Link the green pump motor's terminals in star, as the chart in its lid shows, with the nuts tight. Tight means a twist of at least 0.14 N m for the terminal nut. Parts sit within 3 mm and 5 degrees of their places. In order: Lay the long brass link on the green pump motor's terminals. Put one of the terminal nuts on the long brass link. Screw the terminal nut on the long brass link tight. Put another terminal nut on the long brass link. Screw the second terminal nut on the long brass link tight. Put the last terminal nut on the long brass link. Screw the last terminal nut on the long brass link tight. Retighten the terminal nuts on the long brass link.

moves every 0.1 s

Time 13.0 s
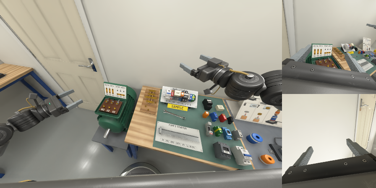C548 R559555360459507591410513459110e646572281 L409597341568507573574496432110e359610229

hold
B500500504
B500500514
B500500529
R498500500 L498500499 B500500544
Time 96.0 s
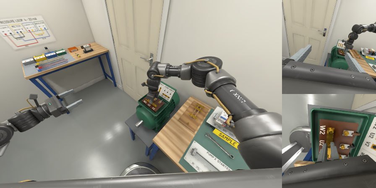C548 R519648367500600500553500585012e565555335 L409598341568507573574496432110e359610229

R500500501500561500500e500499500
R500500501500561500500e501498499
R500500501500561500500
R500500501500562500500
R500500501500549500500
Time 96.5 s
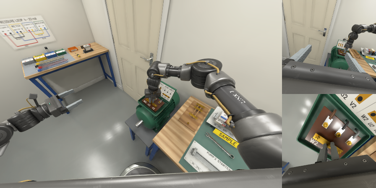C548 R519647367500600500600500498012e565557335 L409597341568507573574496432110e359610229

R500500501500527500500
hold
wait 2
R500500501500499500510
R500500501500499500509
hold
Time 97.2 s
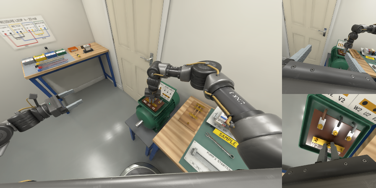C548 R519647367500600499599500484013e566559335 L409597341568507573574496432110e359610229

hold
hold
R500500499
R500500499500487500500e499494500
R500500499500465500500
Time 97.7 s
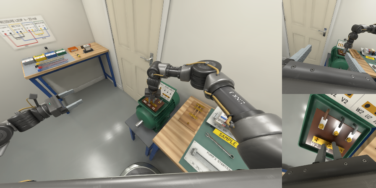C548 R519648367500600500600500495021e566558335 L409598341568507573574496432110e359610229

R500500500501447500500
R500500500500439500500
R500499500500438500500e495484501
R500499500500438500500
R500499500500438500500
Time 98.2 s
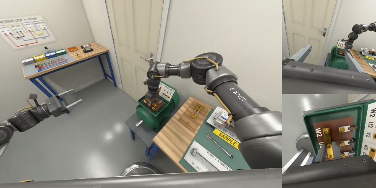C548 R519647367500600500557500582021e564551335 L409597341568507573574496432110e359610229

R500500499500438500500e494484500
R500500500500438500500
R501500500500438501500
R500500500500438500500
R500500500500438500500e499498500
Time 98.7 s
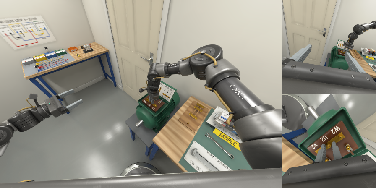C548 R519648367500600500457500590021e561545335 L409598341568507573574496432110e359610229

R500499500500438500500
R501500500500438500500e501500500
R501499500500438500500e500499500
R500500499500437500500e500501500
R500500500500438500500e500500500
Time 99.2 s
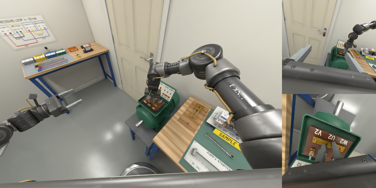C548 R519647367500600500400500508021e561544335 L409597341568507573574496432110e359610229

R500500500500438500500e500502500
R500500500500438501500e502502500
R500500500500437501500e500497500
R501500500500438500500e499498500
R500499500500438500500e499499500
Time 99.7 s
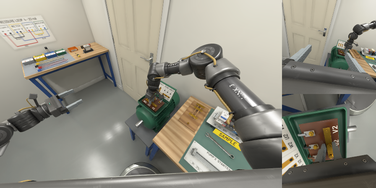C548 R519647367500600500443500418021e560544335 L409597341568507573574496432110e359610229

R500500500500438500500e500502500
R500500500500438500500e500501500
R500500500500444500500e503502501
R500500500500455500500
R501500500500471500500
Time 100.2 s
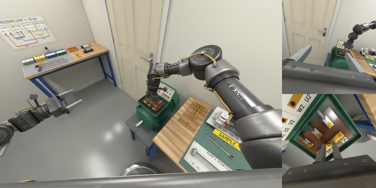C548 R519648367500600500529500404021e560545335 L409598341568507573574496432110e359610229

R500500500500485500500
hold
hold
R501500500500501500479
hold
hold
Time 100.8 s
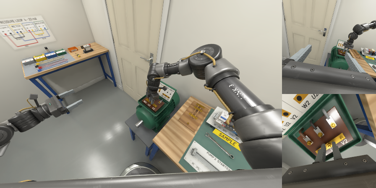C548 R519648367500600500536500407019e560544335 L409598341568507573574496432110e360610229

hold
hold
hold
R499500501500512500500
R499500501500533500500
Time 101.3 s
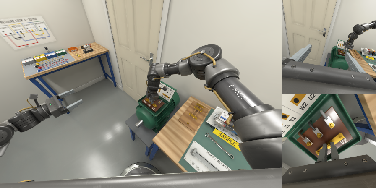C548 R519648367500600500527500404012e560545335 L409598341568507573574496432110e360610229

R499500501500551500500
R499500501500559501500
R499500501500561501500
R499500501501561500500
R499500501500562500500
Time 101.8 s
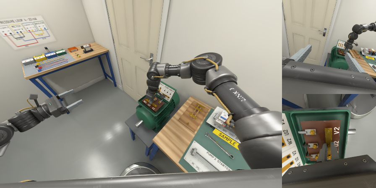C548 R519648367500600500435500424012e563551335 L409598341568507573574496432110e359610229

R499500501500562500500
R499500501500561500500e502507500
R500500501501561500500e501501501
R500500501501560500500e501499501
R500500501500560500500e501500500
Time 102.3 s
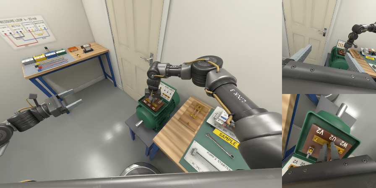C548 R519647367500600500401500515012e565554335 L409597341568507573574496432110e359610229

R500500501500561500500e500500500
R500500501500560500500e499500501
R500500501500560500500e500499500
R500500501500561499500e498501500
R500500501500560499500e498499499
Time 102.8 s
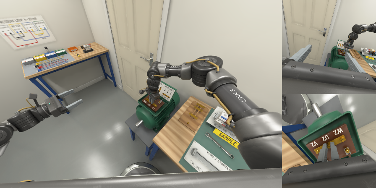C548 R519647367500600500460500592012e565554335 L409597341568507573574496432110e359610229

R500500501500560500500e499500501
R500500501500560500500e500500500
R500500501500560500500e501501499
R500500501500560500500e500501500
R500500501500561500500e500500500
